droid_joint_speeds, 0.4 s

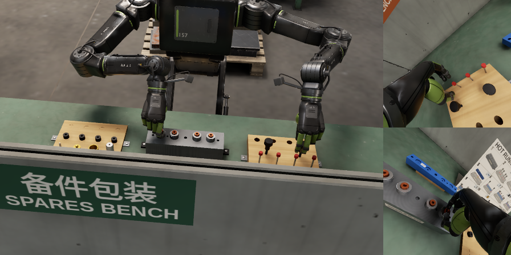R joints 69 32 -70 113 39 -92 71, 505 -81 870, 4 2 -100, 100 0 4, 4, tips 18 33 106, 18 60 108, 6 44 67, -10 40 60, -21 37 55. L joints 88 64 -79 92 71 -67 31, 570 364 939, 0 0 -100, -100 -1 0, 37, tips 15 -21 124, 24 -73 125, 6 -72 125, -10 -40 66, -21 -39 59. Torso joints 332. Base. Camera 1545 74 1869, -73 -3 -68, -8 100 4

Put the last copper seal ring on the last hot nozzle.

[-0.01, 0.00, -0.01, -0.01, -0.01, 0.01, 0.00, 0.99, 0.000, 0.000, 0.000, 0.000, 0.000, 0.000, 0.000, 0.000, 0.000, 0.000, 0.000, 0.000, 0.000, 0.000, 0.000, 0.00, 0.00, 0.00, 0.00, 0.00, 0.00, 0.00, 0.62, 0.000, 0.000, 0.000, 0.000, 0.000, 0.000, 0.000, 0.000, 0.000, 0.000, 0.000, 0.000, 0.000, 0.000, 0.000, 0.000, 0.000, 0.000, 0.000]
